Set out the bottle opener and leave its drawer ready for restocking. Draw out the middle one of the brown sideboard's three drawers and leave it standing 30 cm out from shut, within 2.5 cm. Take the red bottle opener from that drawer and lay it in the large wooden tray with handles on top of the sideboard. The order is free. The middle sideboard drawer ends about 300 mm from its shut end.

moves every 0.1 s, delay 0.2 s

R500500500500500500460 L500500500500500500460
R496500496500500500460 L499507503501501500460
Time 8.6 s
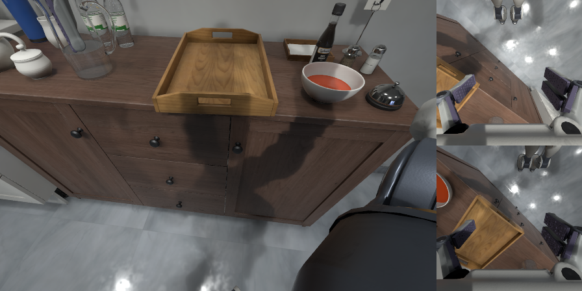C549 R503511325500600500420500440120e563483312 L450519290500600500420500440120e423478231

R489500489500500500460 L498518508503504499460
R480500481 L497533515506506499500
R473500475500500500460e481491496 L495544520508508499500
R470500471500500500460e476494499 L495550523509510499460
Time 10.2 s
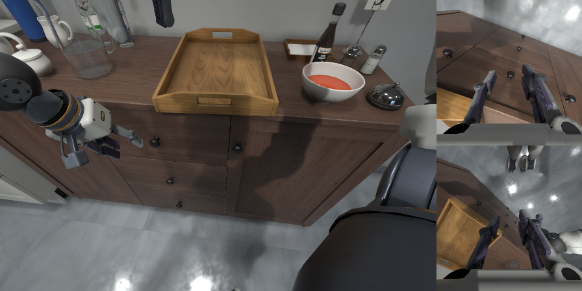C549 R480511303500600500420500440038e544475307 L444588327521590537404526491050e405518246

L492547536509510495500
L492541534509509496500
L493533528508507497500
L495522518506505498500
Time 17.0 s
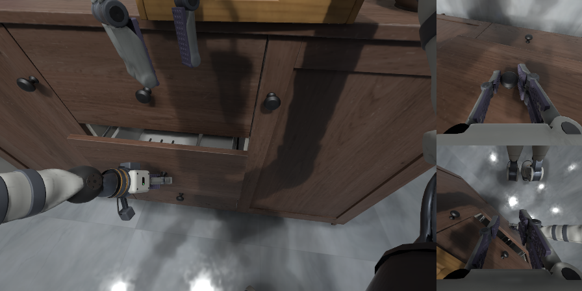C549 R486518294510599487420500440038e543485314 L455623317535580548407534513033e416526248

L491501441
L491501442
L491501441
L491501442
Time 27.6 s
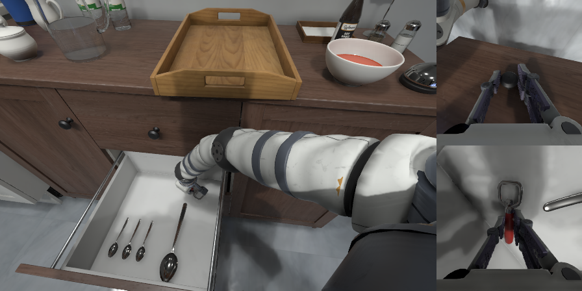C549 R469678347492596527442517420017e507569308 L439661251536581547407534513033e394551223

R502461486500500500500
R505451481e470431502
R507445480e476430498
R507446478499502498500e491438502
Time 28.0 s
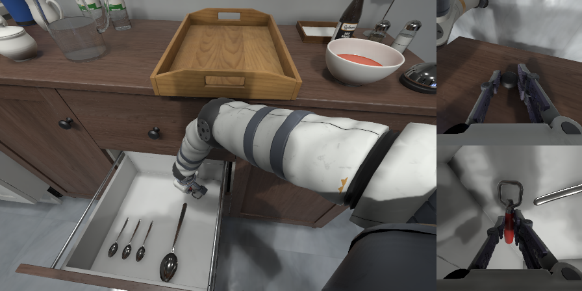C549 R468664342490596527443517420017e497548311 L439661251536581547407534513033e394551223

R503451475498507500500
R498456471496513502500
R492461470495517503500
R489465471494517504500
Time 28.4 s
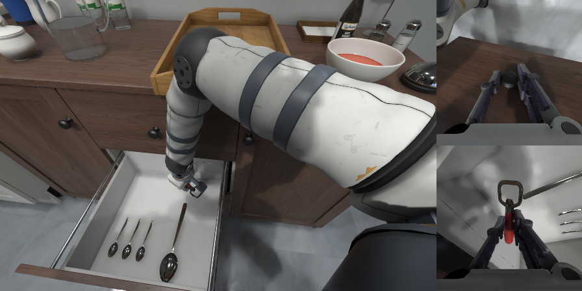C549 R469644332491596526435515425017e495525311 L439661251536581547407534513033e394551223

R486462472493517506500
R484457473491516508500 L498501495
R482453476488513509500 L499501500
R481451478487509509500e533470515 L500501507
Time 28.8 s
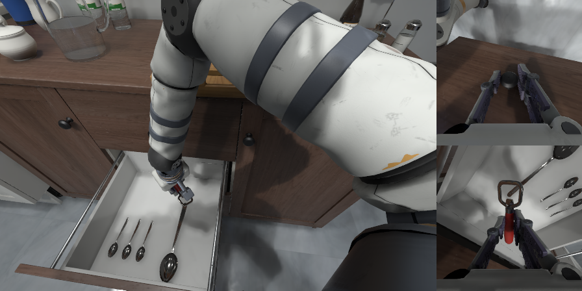C549 R464628321489597520419502441017e497510309 L439661251536581547407534513033e394551223

R481448481487505509500e542475521 L501501519
R482447485487502509500e546482523 L503501531
R483445489487499510500e549488523 L504501541
R485445491488498509500e547495521 L504501540
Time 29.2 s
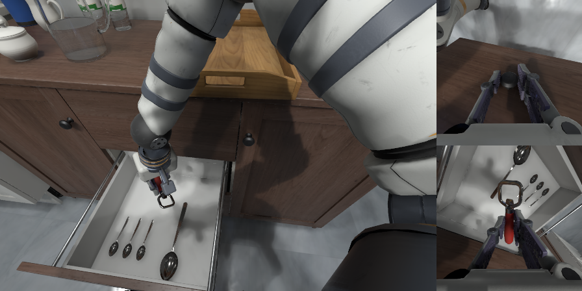C549 R456608314478597505415483450017e511499315 L439661256536582545407534513033e396550227

R487444493489496508500 L503501533
R489443495489494507500 L502501528
R491443497490492507500 L501501522
R494442499491491506500 L501501517
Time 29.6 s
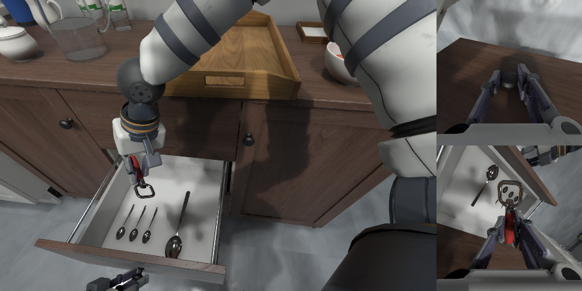C549 R451586311467594489421466450017e528497322 L441661267537582544407534513033e399550232

R497442501493490504500e521502505 L500501509
R499441504494490503500 L499501503
R503443507496489501500 L499501502
R507443509499489500500
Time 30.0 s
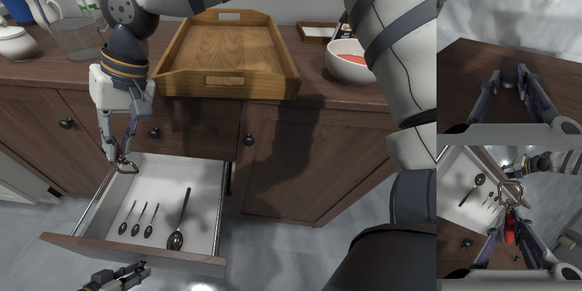C549 R450562311463590476430456444017e538497323 L441661269536582545407534513033e400550232

R511445513501490498500
R515447517503491497500
R520452523506492495500e499487492
R525458528508494493500
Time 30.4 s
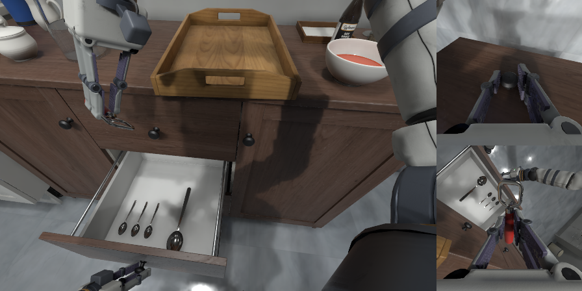C549 R455540316468591472437458435017e539492320 L441661269536581545407534513033e400551232

R529466535511498491500
R532474540513501490500
R533483544514504490500
R533491546514507491500
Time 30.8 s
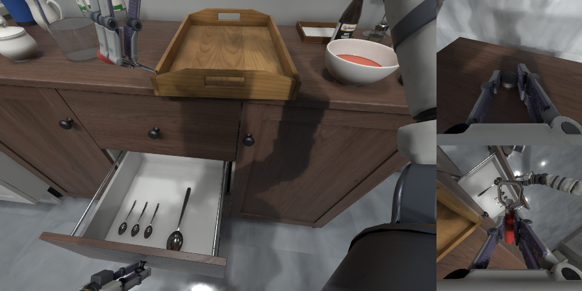C549 R466526329479596483436474428017e540487317 L441661270536581545407534513033e400551232

R532500548514510491500e508499499
R532505549514511492500
R530510548513513493500
R527512547513514494500
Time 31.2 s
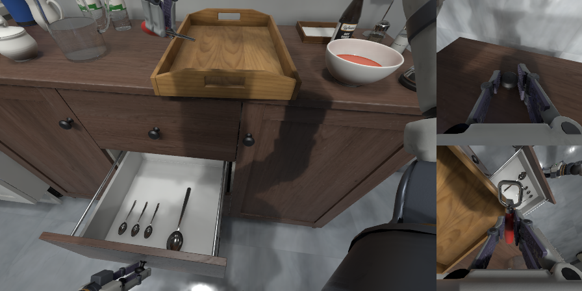C549 R479525348490599503426495433017e543486316 L441661269536581545407534513033e400551232

R526516547513515494500
R525518547512515495500
R522517541510513496500e503508506
R518514532509511497500e502508506
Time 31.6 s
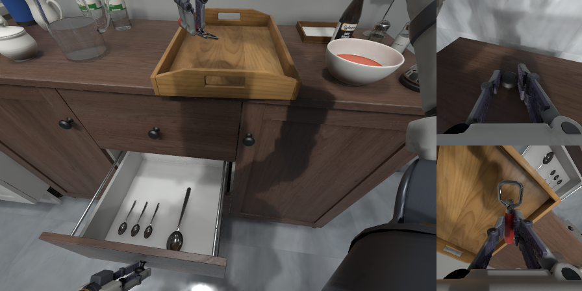C549 R490531366501598520414511450017e545487317 L441661269536581545407534513033e400551232

R510508518
R504503507502502499500
hold
hold
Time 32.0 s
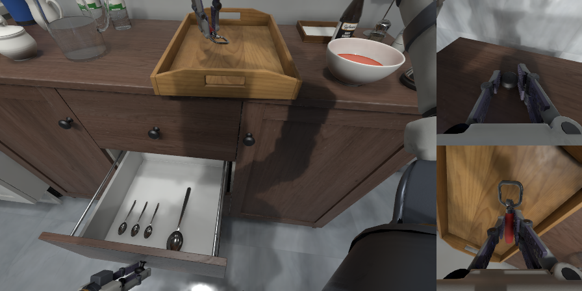C549 R495534374506596527410517459017e545489319 L441661269537581545407534513033e400551232

hold
hold
R499517500
R499533500
R500538500
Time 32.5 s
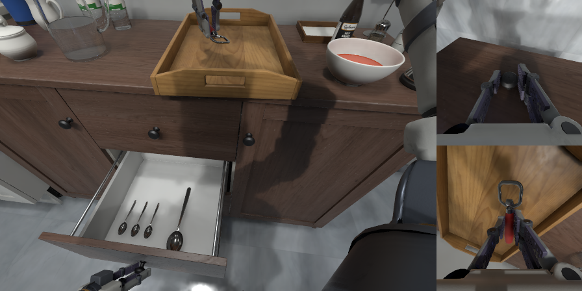C549 R495535374506596527410517459017e545489319 L441661269536581545407534513033e400551232

R500528500
R500519499
R500513500
R500506500
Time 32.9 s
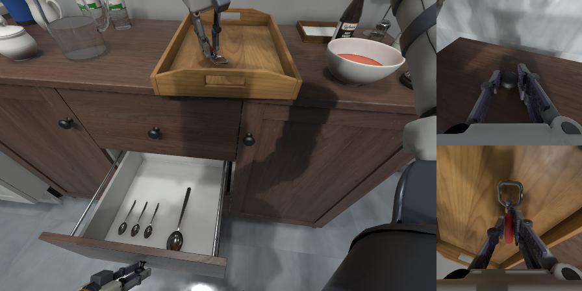C549 R495548374506596527410517459017e547492321 L441661269537581545407534514033e400551232

R500502500500501500500
hold
R500499500500500500500
R500500500
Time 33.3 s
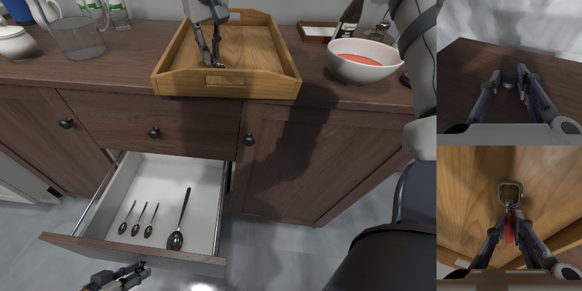C549 R495550374506596527410517460017e547493321 L441661269536581545407534514033e400551232

L500500500500500500500
hold
hold
hold
R500500500500500500519 L500500500500500500517
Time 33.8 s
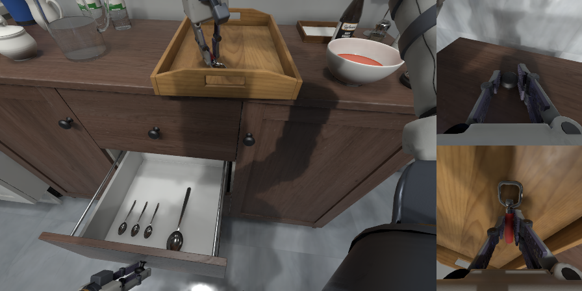C549 R495550374506596527410517460017e548493321 L441661269536581545407534514033e400550232

hold
hold
hold
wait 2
R499495499 L498497498
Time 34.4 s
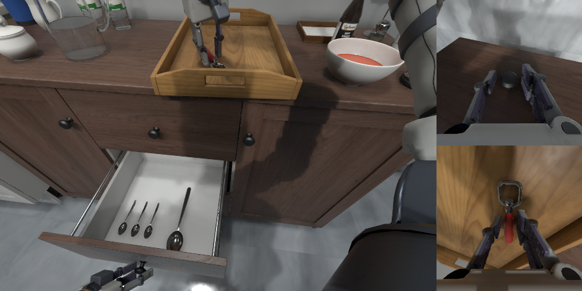C549 R495550374506596527410517460036e548493321 L441661269536581545407534514050e400550232

R499484495 L494488494500499500500
R498471490 L489478489
R500463485e504491494 L487471485
R502461481e508497497 L486468482
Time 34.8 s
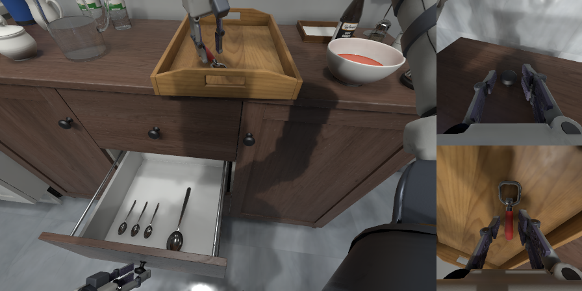C549 R495544372506596527410517460036e548490319 L439656267536581546407534513050e397546231

R505462476e511495496 L485466481
R507466471e513492493 L486467481
R510470466e516493494 L488470484
R512476466e517495494 L490476486
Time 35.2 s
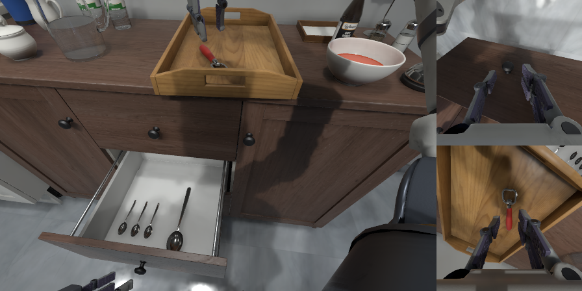C549 R496529363506596528410517460036e552488317 L433643260536581546407534513050e391533222

R511480470e514497496 L493482490
R507487477e509500498 L496489493
R504494488e504502500 L498494497
hold
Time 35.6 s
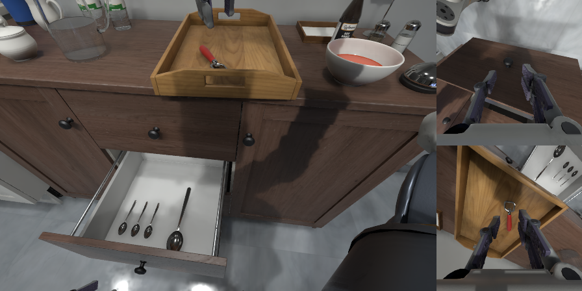C549 R500521351506596528410517460036e558486316 L429635255536581546407534513050e388526214

hold
hold
L500500500
hold
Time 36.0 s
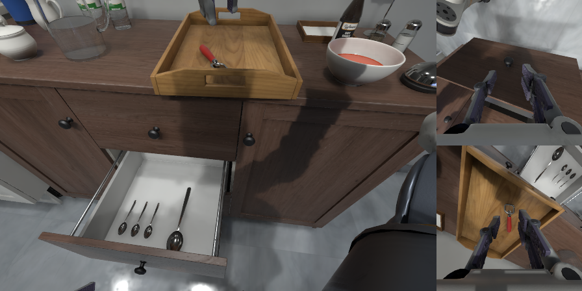C549 R500520350506596527410517460036e558486315 L429634255536581546407534513050e388525213

hold
hold
hold
hold
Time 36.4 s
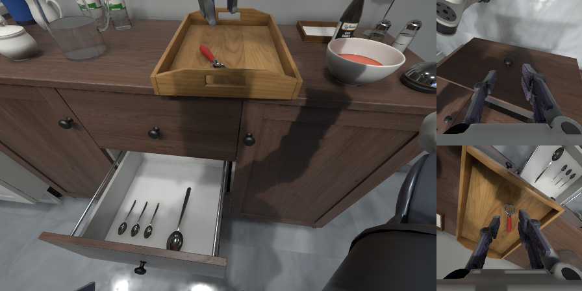C549 R500520350506596527410517460036e558486316 L429634255536581546407534513050e388525213

hold
hold
hold
hold
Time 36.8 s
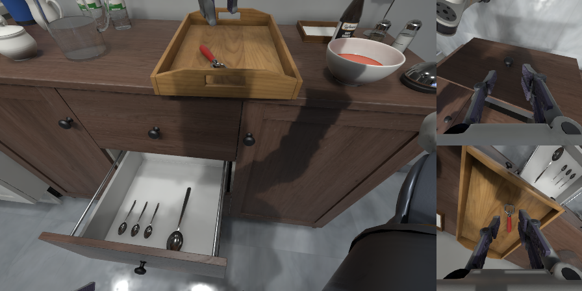C549 R500520350506596527410517460036e558486316 L429634255536581546407534513050e388525213

done
